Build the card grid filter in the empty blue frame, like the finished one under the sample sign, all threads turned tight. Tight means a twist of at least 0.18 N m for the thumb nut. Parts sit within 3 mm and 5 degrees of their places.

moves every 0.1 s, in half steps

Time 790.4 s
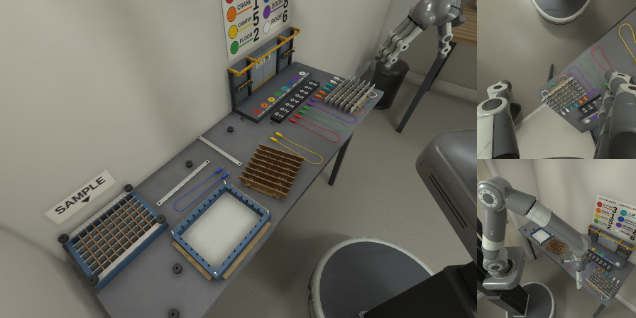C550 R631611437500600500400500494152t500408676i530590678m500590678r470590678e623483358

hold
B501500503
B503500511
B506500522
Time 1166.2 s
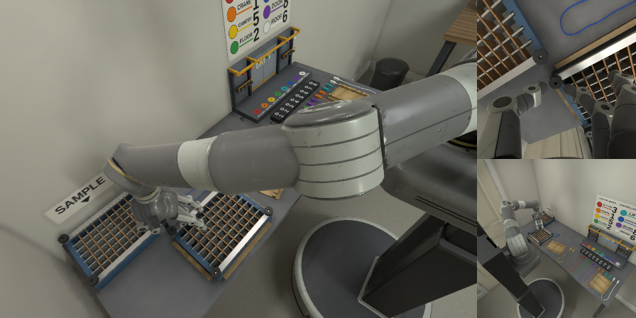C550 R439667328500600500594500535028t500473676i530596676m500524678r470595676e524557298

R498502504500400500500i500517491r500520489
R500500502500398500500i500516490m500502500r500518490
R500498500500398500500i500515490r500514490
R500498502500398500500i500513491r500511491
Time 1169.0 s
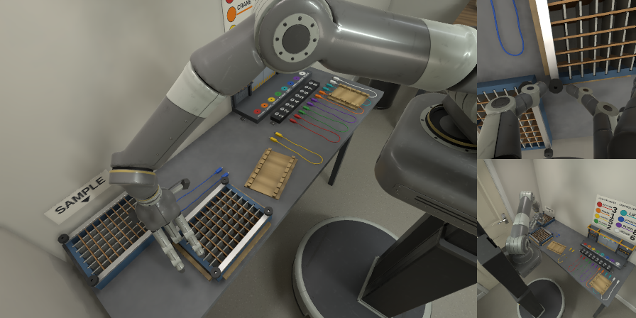C550 R439671328500600499561499420032t500471676i530625657m500527678r470624657e516541342

R500512500
hold
hold
hold
Rt500504500m500495500
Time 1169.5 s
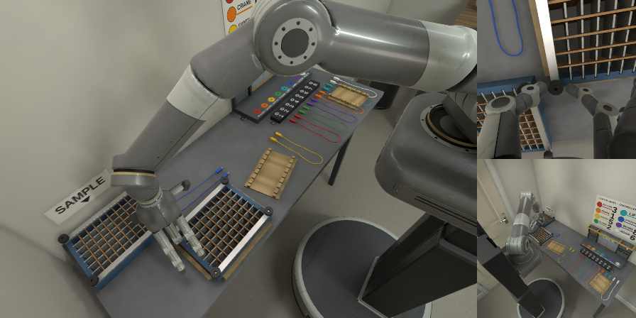C550 R439672328500600500561500421032t500471676i530625657m500527678r470624657e516542342

hold
Rt500504500
Rt500504500m500497500
Rt500503499i500499501m500495498
Rt500508497i500493506m500486495r500496503
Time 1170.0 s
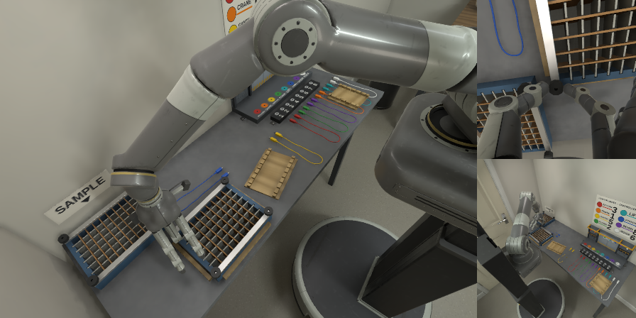C550 R439672328500600500561500421023t500475676i530624657m500521678r470624657e516542342

Rt500514495m500479491r500493506
Rt500514495i500492506m500479492r500493506
R500500500500524500500t500515495i500492506m500479492r500492506
R500500500500564500500i500492506r500492506e502498474
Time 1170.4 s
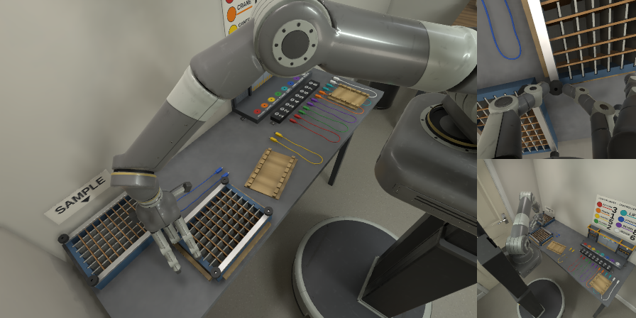C550 R439672328500600500548500412021t500476675i530614665m500520677r470615665e516542341

R500500500500590500500i500492505r500492506
R500500500500596500500i500492505r500492505
R500500500500596500500t500514495i500492505r500492505
R498500500500598500500i500492505
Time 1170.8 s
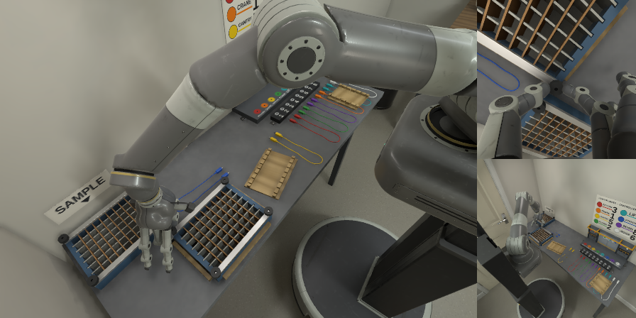C550 R439672328500600500475500403020t500476675i530605671m500520677r470606671e516542334

R498500500500598500500i500492505m500478491r500494503
R498500500500596500500
R498500502500596500500i500496502r500495502e503506466
R500500502500596500500r500495502
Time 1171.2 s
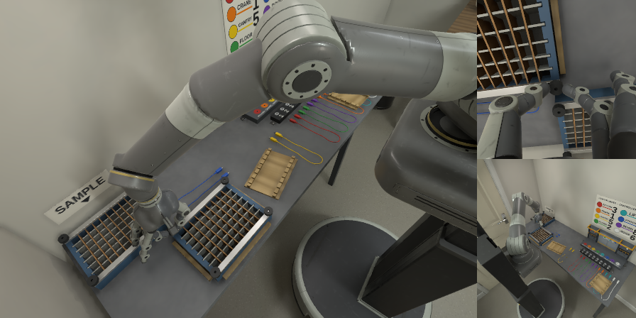C550 R438672328500600500415500447020t500476675i530598675m500520677r470599674e517543327

R500500500500598500500r500495502
R500500502500598500500
R500500502500596500500i500499500r500497501
R500500502500596500500
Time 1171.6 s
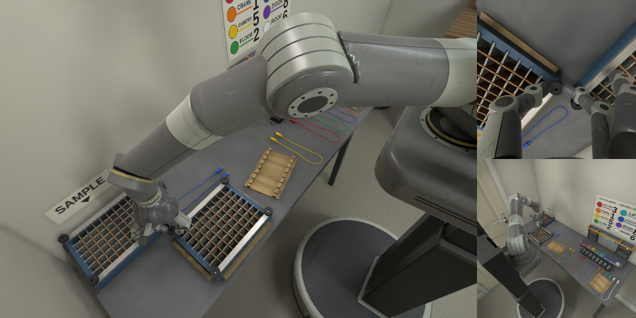C550 R438672328500600500402500521020t500476675i530596676m500520677r470595676e518545321

R502500502500596500500e505514465
R502500502500596500500i500498500
R502500502500596500500
R502500502500598500500
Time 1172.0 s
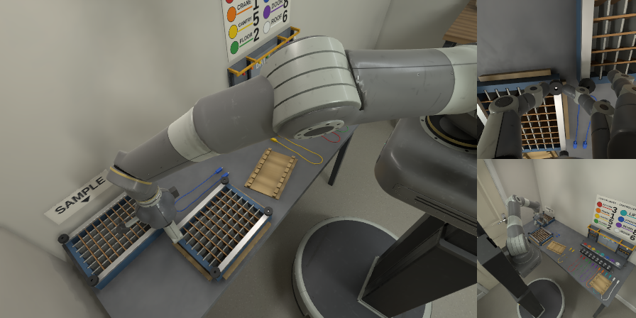C550 R438672328500600500444500583020t500476675i530594676m500520677r470594676e519548314

R502500502500598500500
R502500502500596500500
R504498502500596500500e508520467
R504500500500598500500
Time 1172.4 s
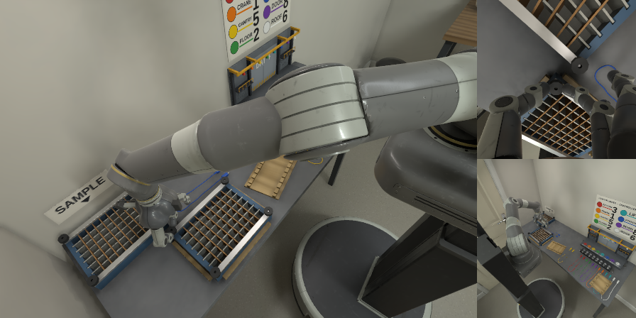C550 R439672328500600499516501599020t500476675i530594676m500520677r470594676e520552307

R504500500500574500500
R502498500500534500500
hold
hold
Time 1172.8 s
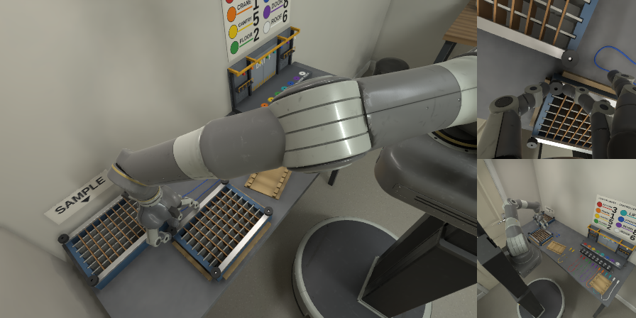C550 R439672328500600499540501591020t500476675i530594676m500520677r470594676e521554305

R502500500500536500500t500517494i500501500m500475490
R502500500500574500500t500519492m500472487
R502498500500584500500m500471487
R502500500500586498500
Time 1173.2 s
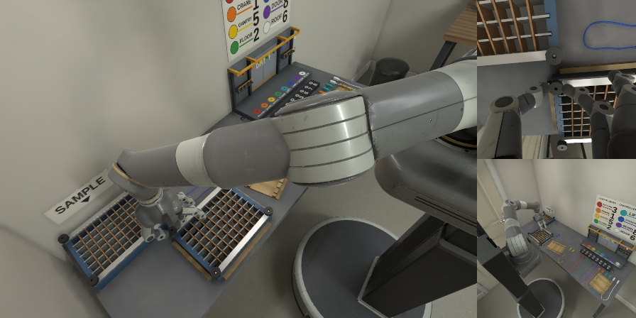C550 R439672328500600499581501559020t500476675i530595676m500520677r470594676e522557302

R502500498500586498500
R502500498500580500500e508528475
R502500498500550500500
R500502500502518500500
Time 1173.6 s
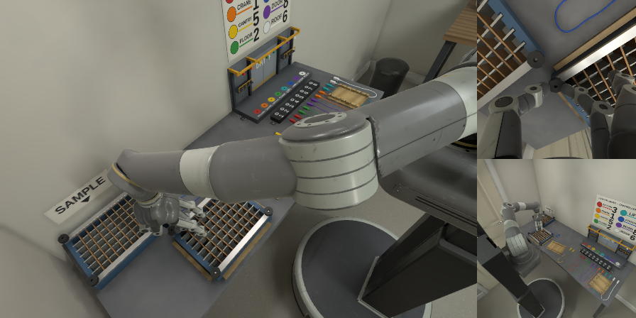C550 R439672327500600499599500516018t500476675i530595676m500518677r470594676e524561297

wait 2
Rt500515495m500480492
Rt500505499m500493498
Rt500499500m500501500
Rt500498500m500502500
Rt500497500m500503500
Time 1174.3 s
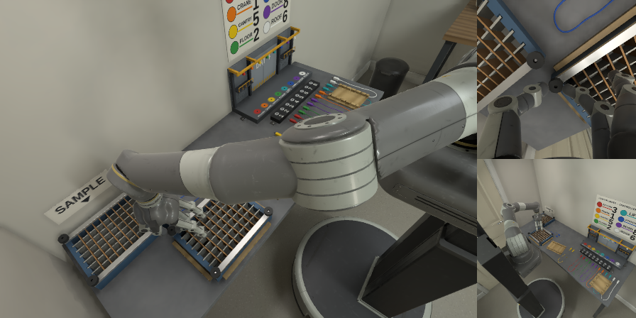C550 R439672327500600500599500515024t500474676i530595676m500521677r470594676e524562297

R500502504t500496500m500503500
Rt500495500i500514493m500507501r500514493
Rt500495500i500517491r500520489
Rt500498500i500517490
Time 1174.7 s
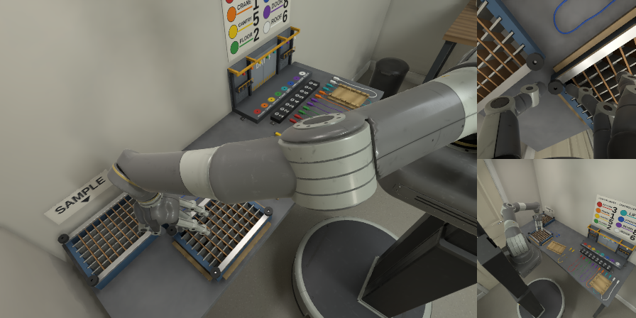C550 R439672328500600500599500515035t500469676i530608669m500527678r470609669e524562297

Ri500516489r500515490
Rt500501500i500513490r500512491
Ri500509492r500510492
hold
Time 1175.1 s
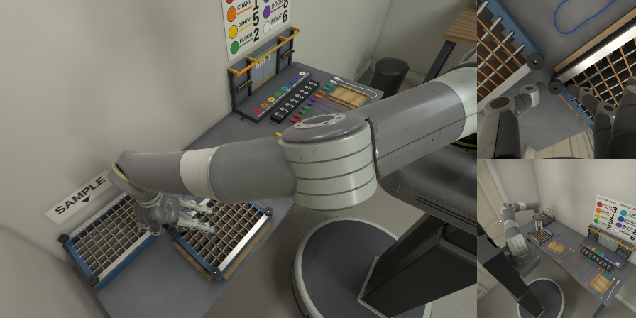C550 R439672328500600500599500515035t500469676i530620661m500528678r470622659e524562297

hold
R500490500t500492500i500503497m500509500
R502476500t500483500i500503497m500517500
R506456502t500481500i500503497m500519500
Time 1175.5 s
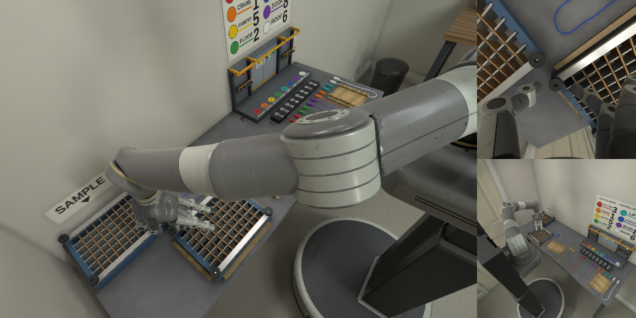C550 R439668328500600500599500515055t500460676i530617663m500539678r470624657e524560297

R514440503i500503497m500513500
R528426502
R544418503t500497500i500505496
R550416500
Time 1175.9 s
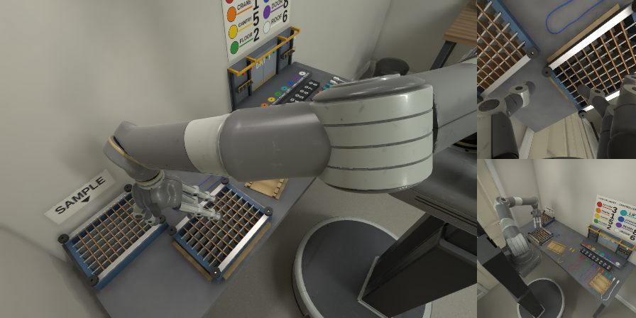C550 R446652328499600500599501515074t500450676i530617664m500548678r470624657e530546293

R548418502
R542426503i500505496
R536440503i500505496
R524458502
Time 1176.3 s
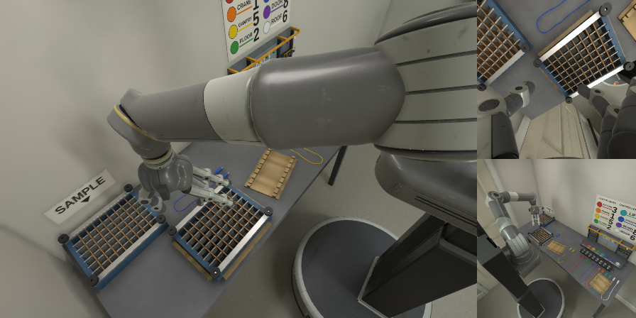C550 R455636329499600500599501515074t500450676i530624658m500548678r470624657e538532290

R514476501
R506490502
Ri500502498
hold
